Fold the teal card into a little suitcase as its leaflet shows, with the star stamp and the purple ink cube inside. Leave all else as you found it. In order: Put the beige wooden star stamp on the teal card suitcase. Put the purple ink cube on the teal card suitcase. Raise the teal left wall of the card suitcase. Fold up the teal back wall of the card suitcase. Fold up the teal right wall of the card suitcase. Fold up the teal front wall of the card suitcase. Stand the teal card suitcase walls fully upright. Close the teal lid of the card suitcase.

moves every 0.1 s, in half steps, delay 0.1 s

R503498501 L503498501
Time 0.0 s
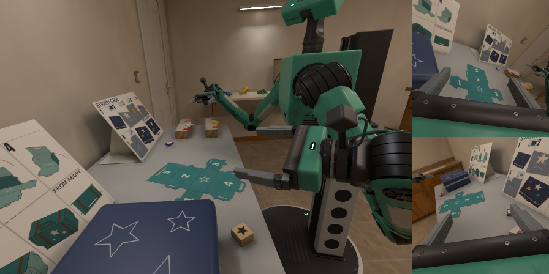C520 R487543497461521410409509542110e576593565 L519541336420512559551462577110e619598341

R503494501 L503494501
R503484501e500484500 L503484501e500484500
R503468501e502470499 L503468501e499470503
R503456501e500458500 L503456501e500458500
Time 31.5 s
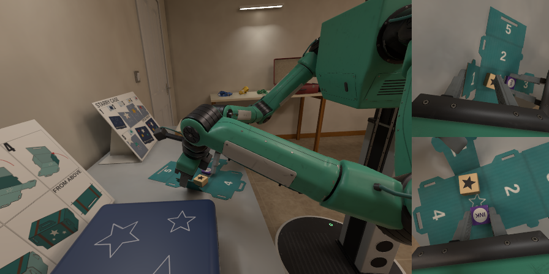C520 R496587395473586458416500555033e569558489 L482575370474585545538466586054e576553304

L501498502500500500460
L501498502500500500461
hold
hold
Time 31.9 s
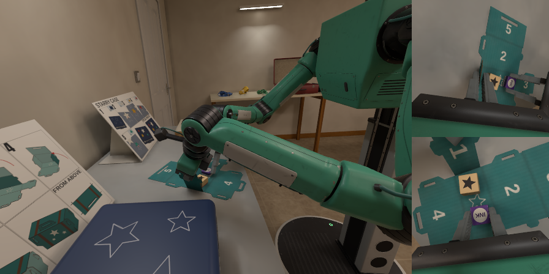C520 R496587395472586458416500555033e569558489 L482576370474585545538466586001e577554305

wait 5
L500498500
hold
hold
R503506501502500499521
hold
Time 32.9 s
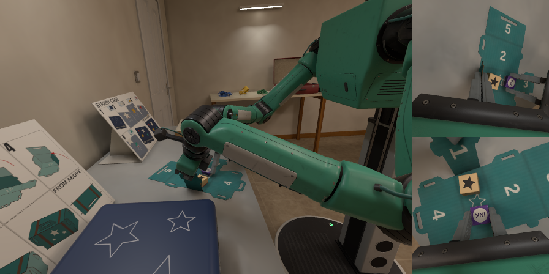C520 R496587395472586458417500555033e569557489 L482576370474585546539466586001e577553304

hold
hold
R504488504
R504478509
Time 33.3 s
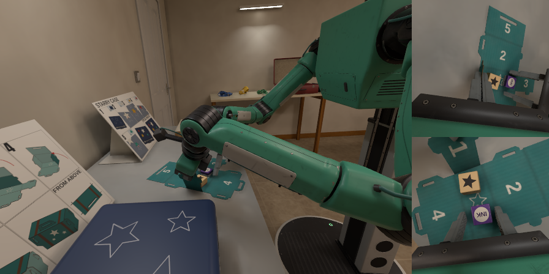C520 R496588395473587458417500555054e569558489 L481576369474585546538466586001e577553304

R505462515498500501500
R506444521 L501500502
R499444534494500505500 L502498504496500502500
R485464550487500509500 L504498507493500504500
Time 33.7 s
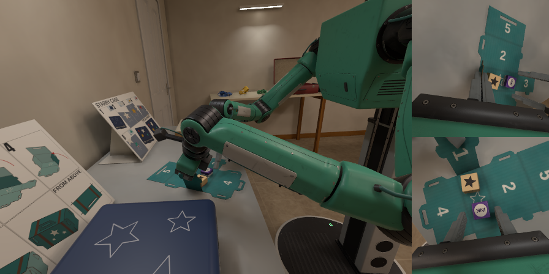C520 R496579398472586457416500555054e568556494 L481576369474585545538466586001e576553305

R471486568479500512500 L505496511486500507500
R460494582475498517500e539522565 L510496515477500512500e493502508
R456500587474498520460 L512494516473500518500
R455508580475500517460 L516494514473500522500
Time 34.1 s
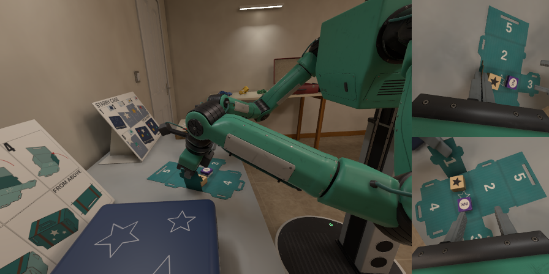C520 R490576411465577447416500555054e573559505 L482575371469588537539477589001e576553305

R457522557479500512461 L517494512481498525500
R460540527488500508500 L519494506490498529500
R466548508496500504500 L519494502498498528500
R477538498 L514496497503500519500
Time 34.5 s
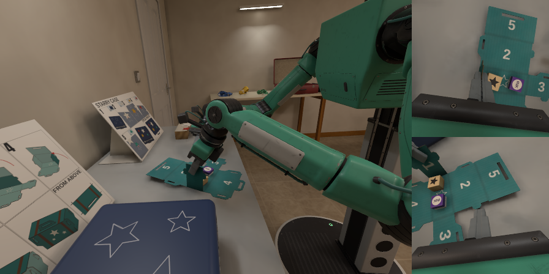C520 R480582423459565436416500554000e578561511 L486573374450583523541499591001e582555302

R488522499 L508498498505500511500
R496508502 L504498500
R501500502
hold
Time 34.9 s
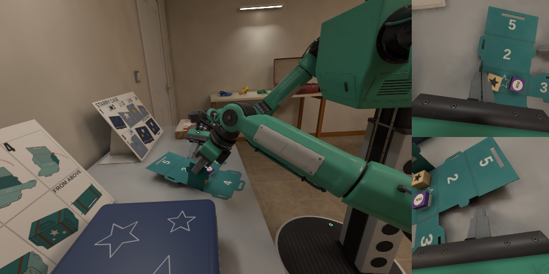C520 R477587423459564436416500554000e578561509 L487573373444579525540500592001e585556300

hold
R496498491
R489500478
R483500466
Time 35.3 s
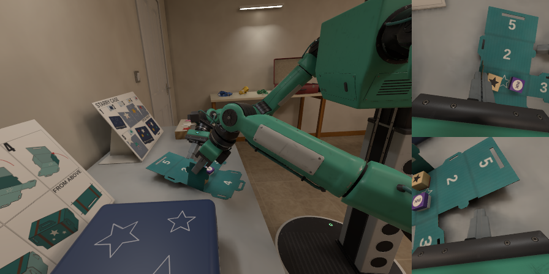C520 R476587420459564436416500554000e577561507 L487573373444579525540500592001e585556300

R482500464500498500500
R489492470
R501486479500496500500 L501500502
R517478485498492501500 L499502503497500495500
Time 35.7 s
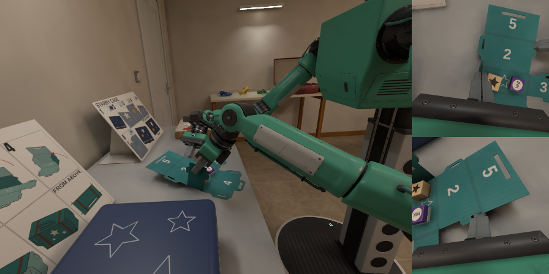C520 R473586414460565435415500553000e573559502 L487573373444579525540500592001e585556300

R529470486498486501500 L496504506495502489500
R535472485500480500500 L490506507491502482500
R540474482500478500500 L485508510490500476500
R542478481500478500500e499500498 L487508509492498479500
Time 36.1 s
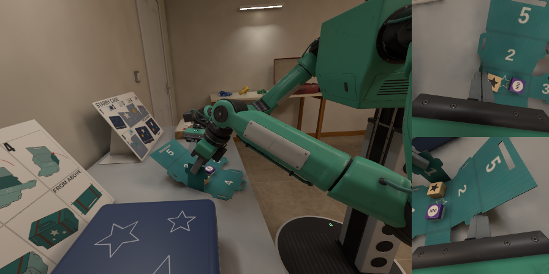C520 R480580411468564430409500542000e572558504 L485574374455587520541500591001e577553304

R540482482500478500500 L490504507494498487500
R535488485500482500500 L497502504497498495500
R530492488500488500500
R522496491500492500500 L501500502502500499500
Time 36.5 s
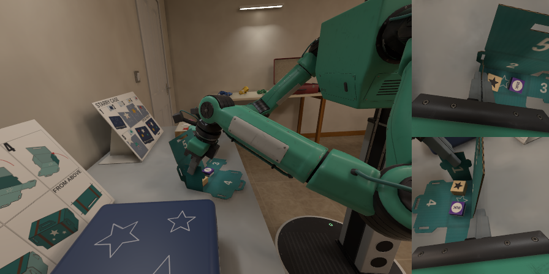C520 R487578407477564427405500530000e573558504 L484574374461591517541501591001e573553307

R519498493
R515498495
R514498497
hold
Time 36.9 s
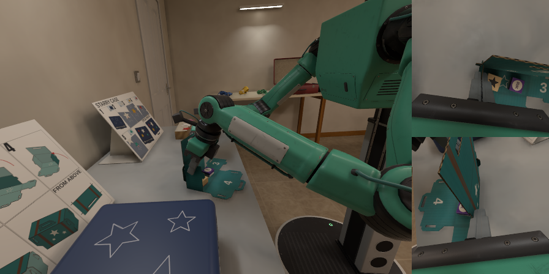C520 R490578406478564427404499528000e574559505 L484574375461591517541500591001e573553307

R506498499
hold
hold
R500492513
R497484530
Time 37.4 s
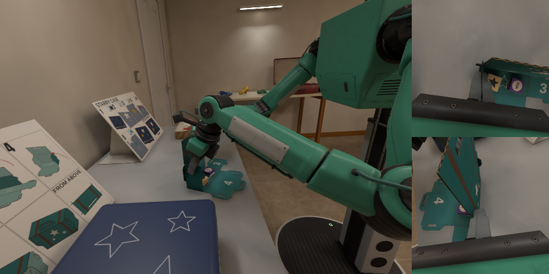C520 R490578407478564427404500528000e574559505 L484574375461591518542500591001e573552307

R502478555502506499500
R515478571505512497500
R537484584511520495500 L501488502
R556492586514524493500 L500476500
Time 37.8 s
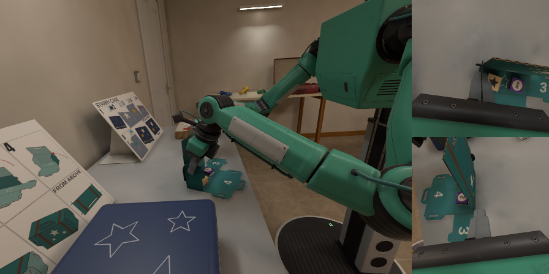C520 R492574418475567430406500534000e576558513 L484574375462591517541500591001e573553307

R565508573514524493500e552514559 L500462500
R566526552513518494500e551520540 L503456501
R562548521511510495500 L503458501
R551558495507504496500 L502466499
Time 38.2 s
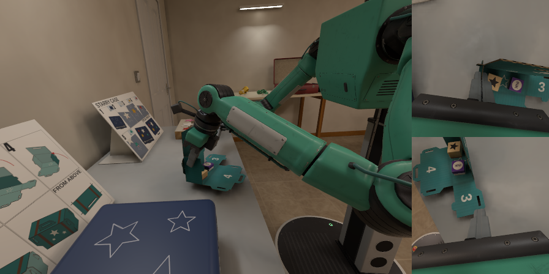C520 R506579432468575442413500549000e589562527 L484566375461591517541500591001e569550307

R527544469 L502482499
R503520456502500499500
R493490463
R494466479
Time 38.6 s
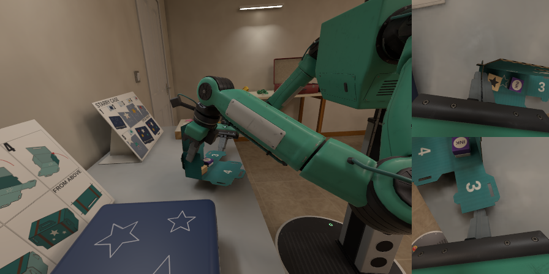C520 R509585425469577444413500549000e589565522 L483564374461591517541500591001e569549307

R496448487
R496444487
R492444479
R488450472
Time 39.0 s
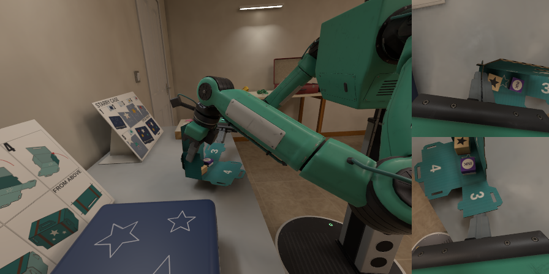C520 R507573421468577444413500549000e583562519 L484564375461591517541500591001e569549307

R484460463
R481468458
R484478459
R485486465
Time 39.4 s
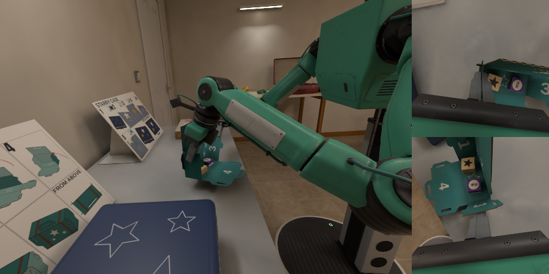C520 R503567412469577444413500549000e575558511 L484564374461591517541500591001e569549307

R489494474
R494496483
R496496487
R496496488
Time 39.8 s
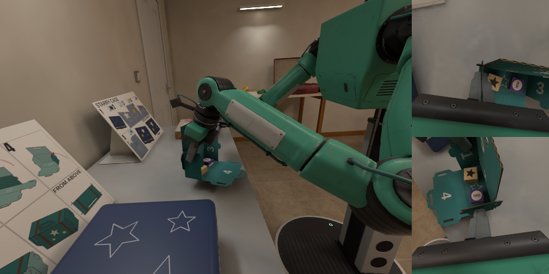C520 R501566408469577444413500549000e573557507 L484564374461591517541500591001e569549307

R499498494
hold
hold
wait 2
L504496503
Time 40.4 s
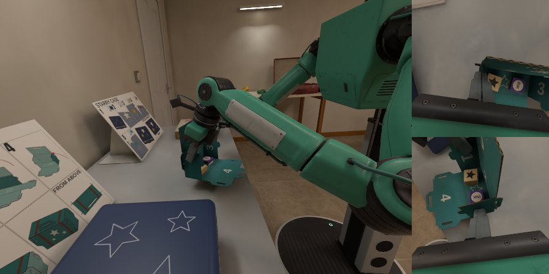C520 R500566407468577444413500549000e572557506 L484564374461591517541500591001e569549307

L504496504
hold
hold
hold
R509500513495500503500
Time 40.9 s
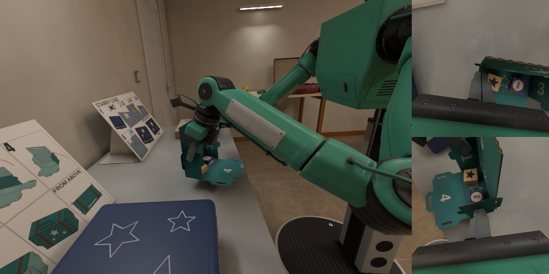C520 R500566407469577444413500549000e572557506 L484564375461591517541500591001e569549307

R519500529489500505500e537522529
R532502551483500511500
R544502561479502512500 L504496503500498500500
R560518544485506510500 L503496501500494500500
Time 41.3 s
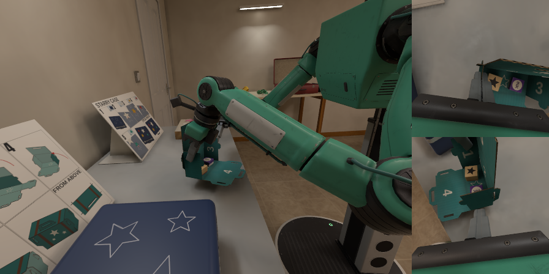C520 R506567416464568436413500550000e584563517 L484564375461591517540500592001e569549307

R571532512490512507500 L502494499500488500500
R576548487495514503500 L501492497500478500500
R570556474498514501500 L501488497500472500500
R543564465500510500500 L500488500498468501500
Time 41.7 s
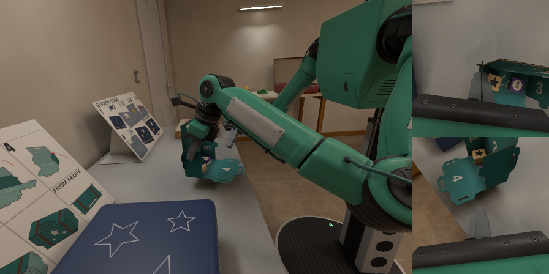C520 R521576415456564437418500557000e601573519 L484562374459591512526500596001e568550309

R512566456 L502488499498468501500
R484548450 L502492499500476500500e487492504
R467522447 L502494499500484500500e488486495
R466506454 L501496497500490500500
